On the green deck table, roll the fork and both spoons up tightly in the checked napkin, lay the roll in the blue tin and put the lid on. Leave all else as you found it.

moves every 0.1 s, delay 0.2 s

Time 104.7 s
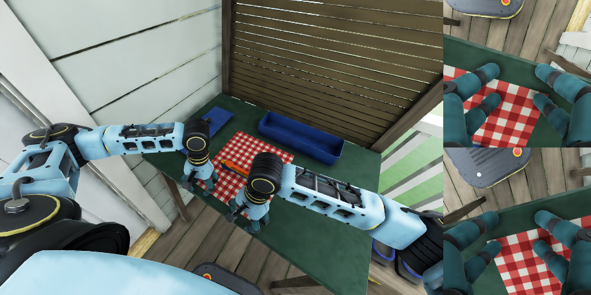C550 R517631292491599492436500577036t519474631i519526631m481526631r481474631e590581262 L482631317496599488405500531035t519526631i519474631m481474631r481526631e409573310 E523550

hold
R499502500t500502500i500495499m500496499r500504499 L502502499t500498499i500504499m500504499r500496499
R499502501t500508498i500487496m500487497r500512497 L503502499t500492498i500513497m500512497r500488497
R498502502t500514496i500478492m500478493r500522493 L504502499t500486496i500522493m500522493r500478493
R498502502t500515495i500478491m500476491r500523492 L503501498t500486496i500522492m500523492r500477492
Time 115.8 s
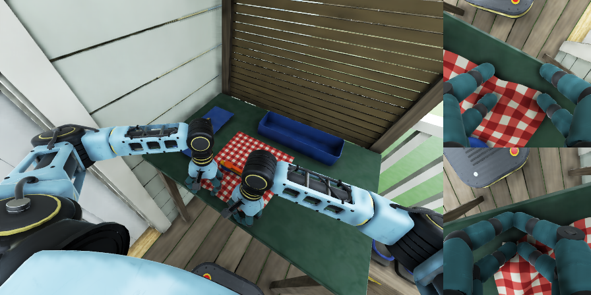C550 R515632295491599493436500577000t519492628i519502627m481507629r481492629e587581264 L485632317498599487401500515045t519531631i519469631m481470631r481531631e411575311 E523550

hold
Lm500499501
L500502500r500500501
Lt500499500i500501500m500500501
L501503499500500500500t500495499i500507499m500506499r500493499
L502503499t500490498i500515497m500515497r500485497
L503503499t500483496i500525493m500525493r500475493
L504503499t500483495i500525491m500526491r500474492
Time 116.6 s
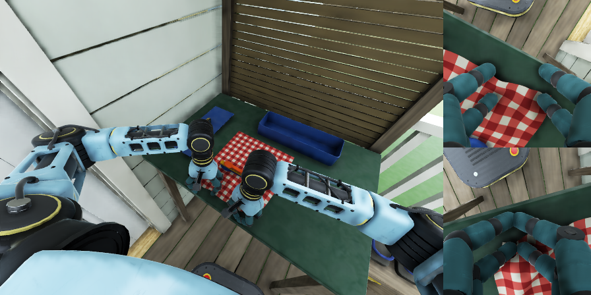C549 R515632295491599493436500577000t519492628i519502627m481507629r481492629e587581264 L485632317499599488401500514040t519528631i519472631m481471631r481530631e411575311 E523550

Lt500485495i500520492m500522492r500479492
L504500498t500506503i500491505m500491505r500509505
L504499498i500483508m500485507r500515507
L504499498t500508504i500488507m500489506r500511506
L504501498i500493503m500490505r500510505
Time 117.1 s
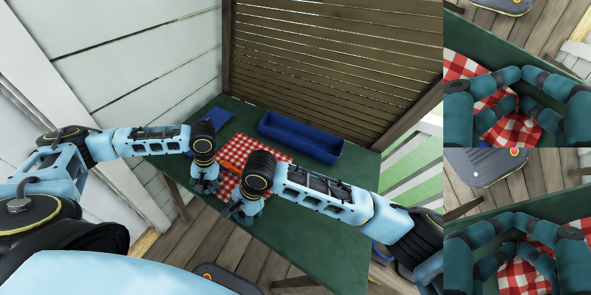C549 R515632295491599493436500577000t519492628i519502627m481507629r481492629e587581264 L487633317499599488401500514005t519514628i519492626m481491627r481510627e412576311 E523550

Lt500496501i500501501m500496503r500503503
L503503498t500496499i500507498m500504499r500496499
L503503498t500490496i500517493m500514494r500485494
L504503498t500484493i500526487m500524488r500474488
L504502499i500523489m500523489r500477489
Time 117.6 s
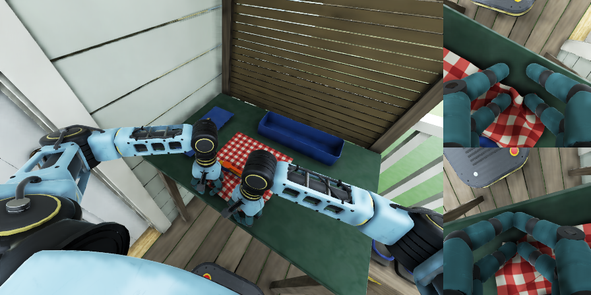C549 R515632295491599493436500577000t519492628i519502627m481507629r481492629e587581264 L488632317498599488401500514014t519516630i519486630m481486630r481515630e413576312 E523550

L504500499t500489495i500516491m500520489r500480489
L504501499t500491497i500513494m500519491r500481491
L504501499t500489496i500515492m500520489r500479489
L504501498t500488494i500517490m500522487r500476487
Lt500487493i500519488m500524486r500475486
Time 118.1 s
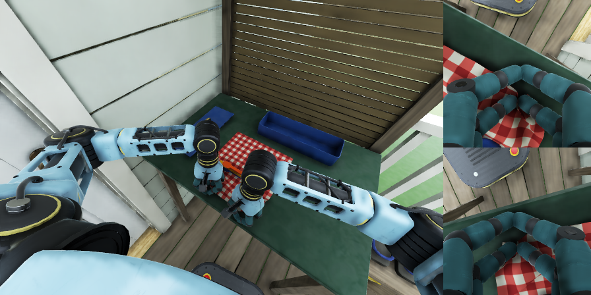C549 R515632295491599493436500577000t519492628i519502627m481507629r481492629e587581264 L489632317498599488401500514000t519509628i519498626m481493628r481508628e415577312 E523550

hold
Lr500475486
L501501499
Lt500487493r500474485
hold
Lm500524485
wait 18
R499499497499499501500 L499501497499502500500
R497498494499497502500 L497499494498505500500
R493496488498495503500t500515493 L493497490497510501500
R491494483497493503500 L489495486496514501500
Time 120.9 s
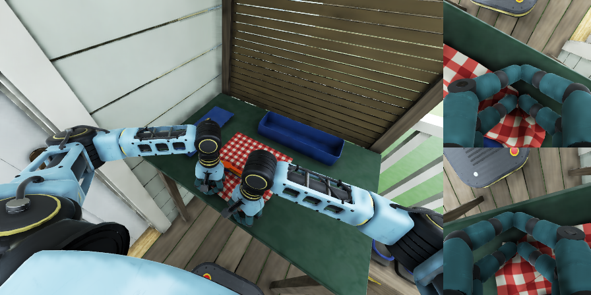C549 R515632295491599492436500577000t519492628i519502627m481507629r481492629e587581264 L490632317498599488401500515000t519508628i519498626m481494628r481508628e415577313 E523550

R489493480496491504500 L487493484495518502500
R490491481496490504500t500499502i500502503m500505502r500495502 L487492484495519502500
R495488489497489503500 L490490489495519502500t500502503i500496504m500495502r500505502
R502483498498489502500t500500502i500501503r500495502 L496487496496518501500
R509479509498489502500t500503501i500498502 L503484506498516501500t500501503i500497504
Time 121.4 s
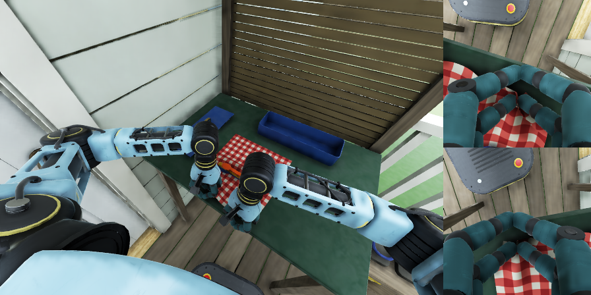C550 R511630289487598487429500570000t519492629i519503628m481507629r481492629e587582263 L486631312494598483405500533000t519508628i519498626m481493629r481508629e413576312 E523550

R514475516499489501500t500504500i500496501m500502501 L509482515499514501500t500497501i500500502
R517473520499491501500t500506500 L513480521499511501500t500496500i500503501m500498501
R518472522499493501500t500504498i500496497m500497499r500503499 L516480523499508501500t500495500i500504501
R518474523498496501500t500505497i500494496m500495498r500505498 L517480524498505501500t500494500i500505500e523492514
R517476523498498501500t500505497i500494496m500494498r500506498e503483506 L517482523498503501500t500496498i500506497m500505498r500495498e521488513
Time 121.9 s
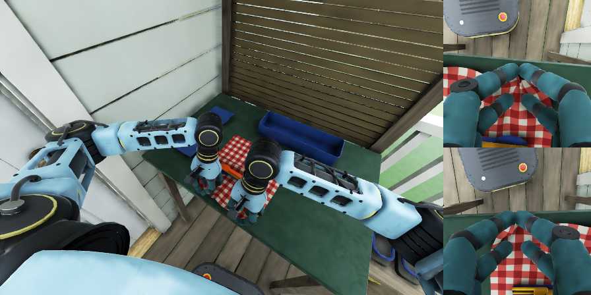C550 R514622292487598483419500559000t519491632i519504632m481512631r481487631e588578265 L487625314489598482415500552000t519509631i519494631m481489631r481513631e417575314 E523550

R514481519m500496499r500504499 L514486519t500495497m500507498r500494498e519486512
R510486514499500501500 L510491514t500495497r500494499e514487509
R506492508i500495497 L506494508i500506497e509493505
L503497503i500506497e505495503
Rt500504499 L501498500500500500500e503499501
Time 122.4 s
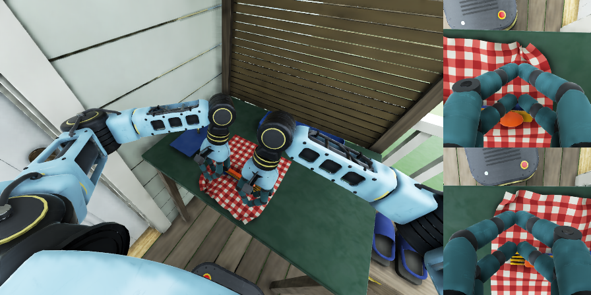C550 R520613300486597480417500556000t519492631i519504631m481507629r481492629e588572267 L492618323487597480417501556000t519507631i519495632m481493629r481508629e425570319 E523550

Ri500495498 Lt500496498
Li500505497
Rt500503498i500495498
R500500498i500496498 Lt500497499
R499501497501501500500t500497499i500502499m500504501r500496501 L499500497501500500500t500503499i500499499m500497500r500503500
R496503495501502499500t500487500i500514500m500512501r500488501 L497501495t500513500i500487500m500488501r500511501
R493505492502504498500t500481500i500521500m500517501r500483501 L494503491502499499500t500519500i500479500m500482501r500517501
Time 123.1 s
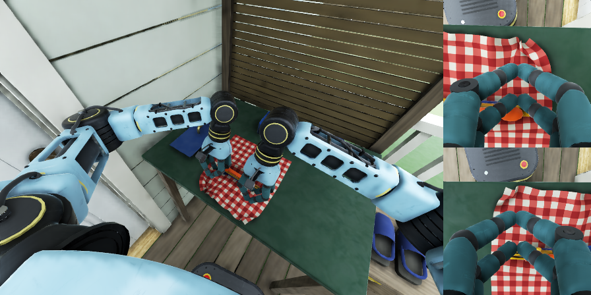C550 R521612302486597480417500556000t519493631i519505631m481507629r481492629e589571267 L493618324487597479417501556000t519507631i519494631m481494630r481508630e426570320 E523550

R489508489503505498500m500515501r500485501 L492504488503499498500m500484501r500515501
R486510487504506498500t500491500 L490504485504499497500
R485512486504507497500 L489505484504499497500i500495500
R486513486503507497500 L489506484504499498500
R487513486503507498500 L490507485503499498500m500499500
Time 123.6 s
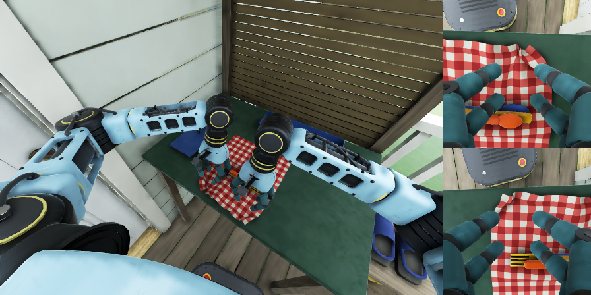C550 R518615299487598484420500560034t519474631i519524631m481523631r481476631e588573267 L491619321489598482417500556034t519525631i519475631m481477631r481524631e422570318 E523550

R489514486503507498500t500501500i500499500m500501500 L491508485503499498500t500499500i500501500
R490514487503506498500i500499500 L492508486502499498500
R491514487502506498500 L492509486502499499500
R492513487502506498500 L492508487502499499500
R493511489 L493507489502499499500
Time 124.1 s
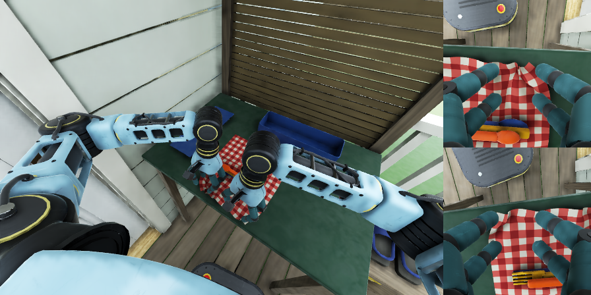C550 R512620294490599489427500568036t519474631i519526631m481525631r481475631e586576267 L487622316492599487416500554035t519526631i519474631m481475631r481525631e415570315 E523550

R495508492502503499500 L496505492
R497505495501502500500 L497503495
R499502497 L499501497
hold
hold
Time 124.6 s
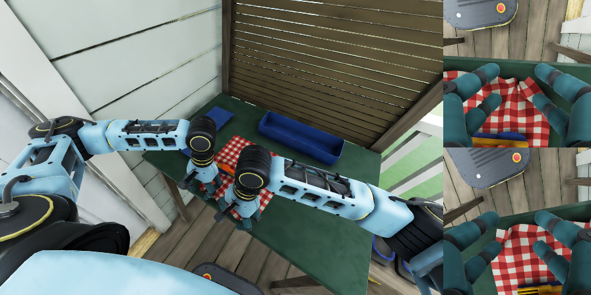C550 R510625291491599492431500572035t519474631i519526631m481525631r481475631e585578266 L484625312494599489415500553034t519525631i519475631m481475631r481525631e412571313 E523550

R501506499 L501506498
R501512499 L502512498
R501516499 L502516499
R501516499 L501516499
R501515499 L501515499
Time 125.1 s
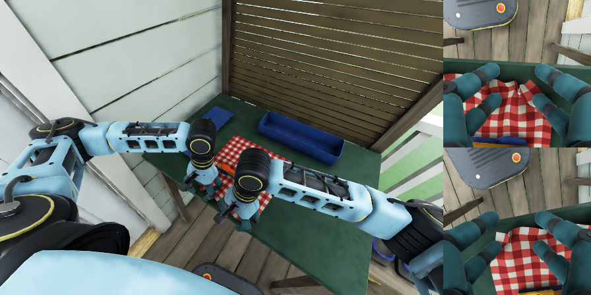C550 R510627291491599492431500572035t519474631i519526631m481525631r481475631e585579266 L485627312494599489415500553034t519525631i519475631m481475631r481525631e412571313 E523550

R501513498 L500513499
hold
R500504499 L500504499
hold
hold
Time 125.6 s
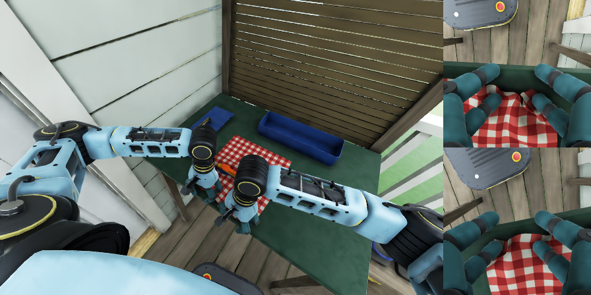C549 R510632291491599492431500572035t519474631i519526631m481526631r481475631e585581265 L485632312494599489415500553034t519525631i519475631m481475631r481525631e412573313 E523550

L500503499
Lm500499501r500501501
hold
R500502500t500505499i500491498m500492499r500508499 L501502498t500494499i500509498m500508499r500492499
R499502500t500512497i500482495m500483495r500517495 L502502498t500488497i500518495m500517495r500483495
R499502501t500517494i500474490m500473490r500527490 L502502498t500482494i500527490m500526490r500473490
R498501501t500516494i500477490m500475490r500525490 L502501498t500484494i500524490m500525490r500475490
R498499501t500514495i500481491m500480491r500519491 L502499497t500486495i500519491m500520491r500480491
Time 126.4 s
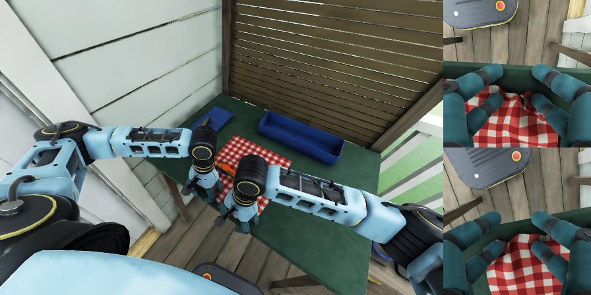C549 R510632291491599492431500572024t519479630i519519630m481521630r481479630e585581266 L485632312494599490415500553023t519520630i519481630m481480630r481521630e412573313 E523550

R498498500t500507499i500492498m500488496r500512496 L503498496t500494499i500507498m500512496r500489496
R498499501t500492504i500510506m500506504r500494504 L503499496t500507505i500487507m500490505r500510505
Rt500499502i500500502m500496500r500504500 L503500497t500504503i500496504m500499502r500501502
R499500501t500494503i500508505m500506503r500494503 L503500498t500504503i500491505m500492504r500509504
R499500501t500503500i500497500m500496499r500504499 L503500498t500497499i500504499m500504499r500496499
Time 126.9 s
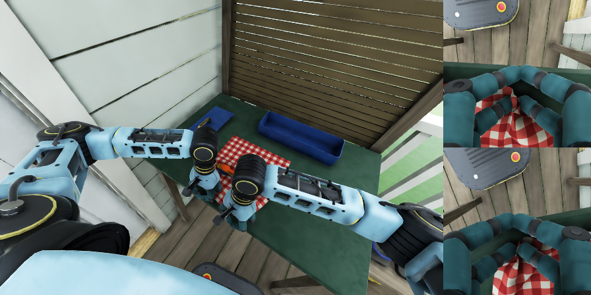C550 R509632291491599492431500572000t519491627i519504625m481508627r481492627e584581266 L486632311494599489415500553000t519509628i519496626m481492627r481508627e413574313 E523550

R499500501t500500502i500505504m500502503r500497503 L503500498t500490496i500514494m500513495r500487495
R498500501i500501503 L503501497t500488495i500518492m500517493r500483493
R498500501t500501502i500501503m500501503r500499503 L503500497t500486493i500520488m500521489r500479489
R498500501t500503501i500497501m500500502r500500502 Lt500486493i500520488m500523487r500476487
R499501501t500504500i500495500m500498501r500502501 L502500498t500486493i500520487m500523486r500476486
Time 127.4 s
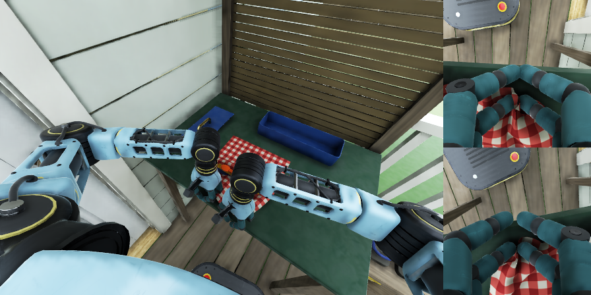C550 R508632292491599492431500572004t519488630i519509630m481508629r481491629e583581266 L487632311494599489415500553000t519508628i519497627m481493628r481508628e414574313 E523550

Rt500505500i500495500m500497501r500503501 Lt500486493i500521487m500524486r500475486
Rt500505500i500495500m500496501r500504501
Rt500505500i500494500m500496501r500504501
Rt500506499m500495500r500506500 Lm500524485
Rt500507499m500494499r500507499 Lr500475485
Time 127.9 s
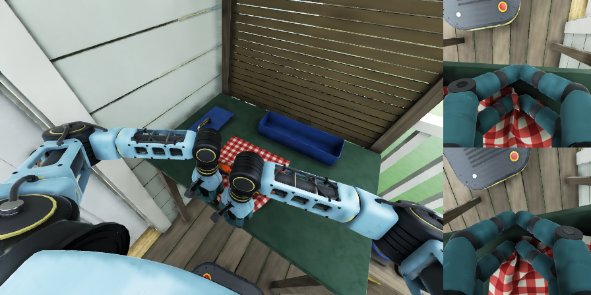C549 R508632293491599492431500572000t519492632i519506632m481506631r481490631e582581267 L487632310494599489415500553000t519507628i519497627m481493629r481508629e415575314 E523550

Rt500507497i500490495m500492496r500508496 Lt500485493
Rt500513493i500480489m500482490r500519491
Rt500520488i500469480m500471482r500530483
Rt500524486i500465475m500466477r500535478 Lt500485492m500525485
Rt500523486 Li500522486
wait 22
R500502499 L500499499
R501500499 L500497500
R501497499 L500495500
R502494499499499501500 L500492501r500474485
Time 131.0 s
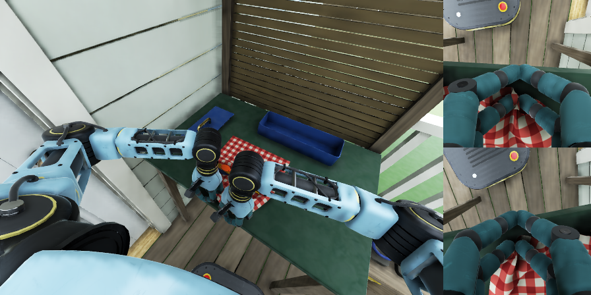C549 R508631293491599492431500572000t519495631i519505633m481505632r481490632e582581267 L487632310494599489415500553000t519507629i519497628m481493629r481508629e415575314 E523550

R503490499499498502500 L501489501499500501500t500501502i500498503m500495502r500505502
R504488499498497502500 L501487502498500501500
R504489500498497502500 L501489502498501502500t500500502i500499503
R503492500498497501500 L501491502t500497500i500502501
R502495500499498501500 Lt500496501i500504501
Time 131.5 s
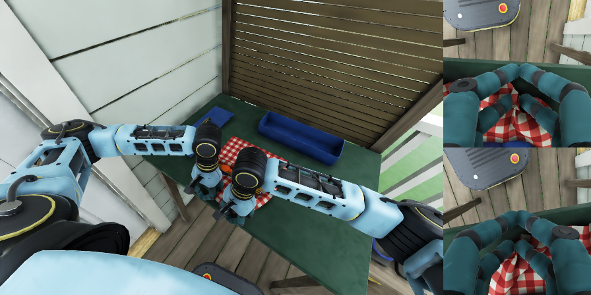C550 R509628293490599490429500571000t519495631i519505633m481505632r481490632e583580266 L487629311493599488415501553000t519509631i519495630m481491630r481511630e415574314 E523550

Lt500495500i500505500
Lt500494499
L500499499t500492499
Lt500489495i500513492m500512495r500488495
Lt500494497i500507496m500506499r500495499
Li500507496m500505499r500495499
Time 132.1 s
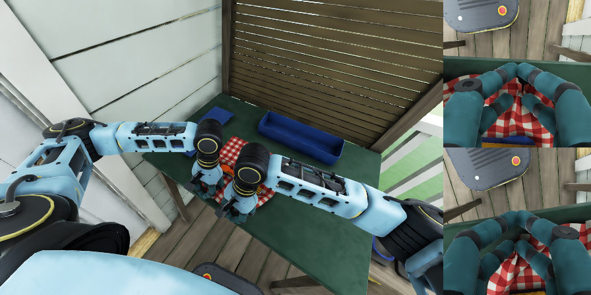C550 R509627293489599489428500569000t519495631i519505633m481505632r481490632e584579266 L487627312492599487416500554000t519507632i519494633m481488631r481513631e416573314 E523550

Lt500490496i500517493m500506498r500494498
Lt500483491i500528485m500518491r500482491
Lt500477486i500535476m500526483r500474484
Li500535476
Lm500524484
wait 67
L500499499500501500500t500478487i500534476m500523484r500476485
L499499499500502499500t500486491i500524484m500515490r500484490
L498499500501504499500t500501497i500504494m500499498r500500498
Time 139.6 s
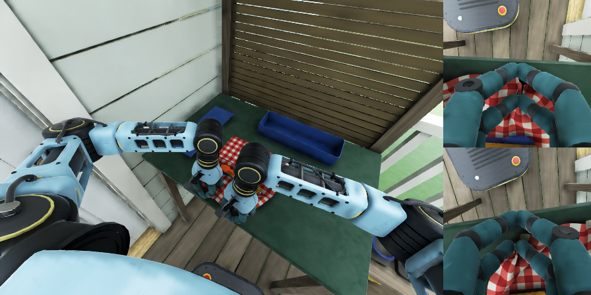C550 R509627293489599489428500569000t519495631i519505633m481505632r481490632e584579266 L487627312492599487416500554000t519505631i519495633m481496629r481506629e416573314 E523550

L497499500501505499500t500512499i500488498m500487502r500511502
L497500500502505499500t500512500i500486499m500487502r500512502
L497500500502505499500t500510501
L498503500502504499500
L498505500501504500500m500497501r500503501
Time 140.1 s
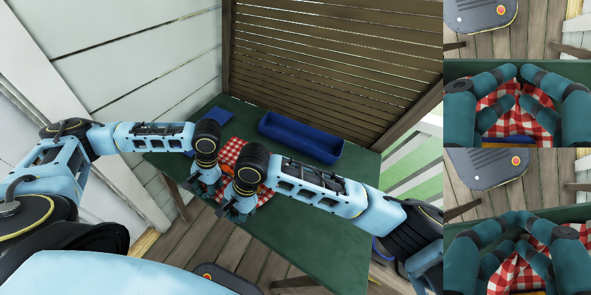C550 R509627293489599489428500569000t519495631i519505633m481505632r481490632e584579266 L486627312492599488419501558009t519514630i519489630m481488630r481512630e415572314 E523550

L499509499
L500511499
L500511499
L500509499
L500506499
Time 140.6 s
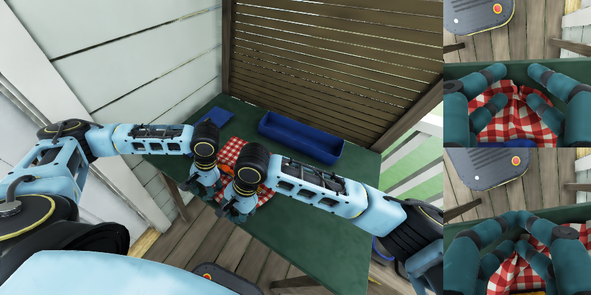C550 R509627293489599489428500569000t519495631i519505633m481505632r481490632e584579266 L486629312492599490421500562020t519518631i519482631m481482631r481518631e414573313 E523550

Lm500501500r500499500
L501501498t500495498i500507498m500508497r500492497
Lt500488496i500517494m500518493r500482493
Lt500486494i500522491m500522490r500478490
L502500498t500484493i500525487m500525487r500475487
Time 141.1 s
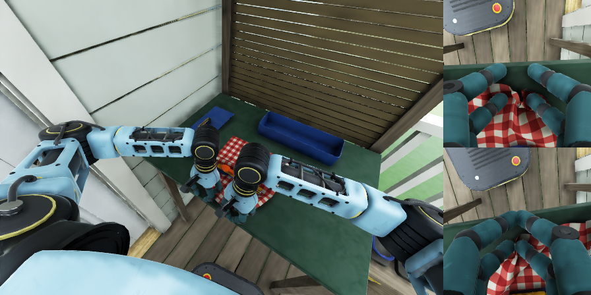C549 R509627293489599489428500569000t519495631i519505633m481505632r481490632e584579267 L486632313492599490422500562019t519517631i519482631m481482631r481518631e414574313 E523550

Lt500488495i500518490m500521489r500479489
Lt500504503i500496503m500499502r500501502
Lt500498500i500505499m500509497r500491497
Lt500504502i500496503m500499501r500501501
Lt500505503i500491504m500494503r500507503
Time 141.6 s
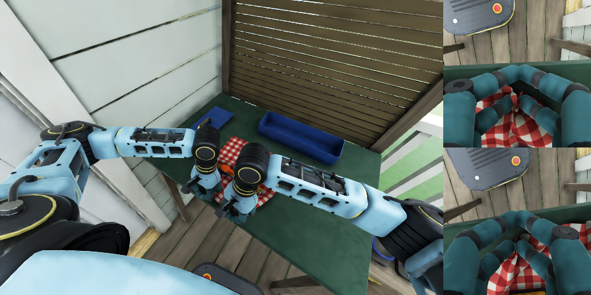C550 R509627293489599489428500569000t519495631i519505633m481505632r481490632e584579266 L486632312492599490422500562000t519509628i519495627m481492629r481508628e414574313 E523550

L500499499m500492503r500508503
L500498499m500492503r500508503
L500498499t500501500i500497501m500493503r500507503
L500498499m500494502
L500498499
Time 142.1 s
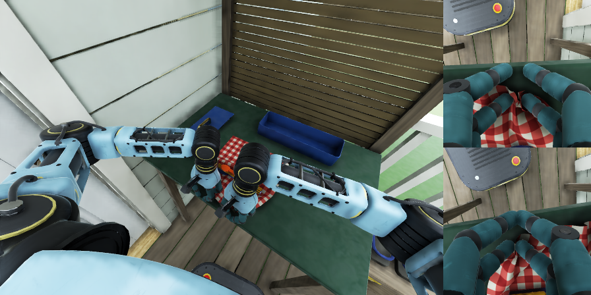C549 R509627293489599489428500569000t519495631i519505633m481505632r481490632e584579267 L486632312492599490422500562010t519514632i519487631m481487631r481513631e414574313 E523550

hold
Lt500495500i500505500m500506500r500494500
Lm500508499r500492499
Lt500495500i500505500m500509499r500491499
Lt500495500i500505500m500508499r500492499
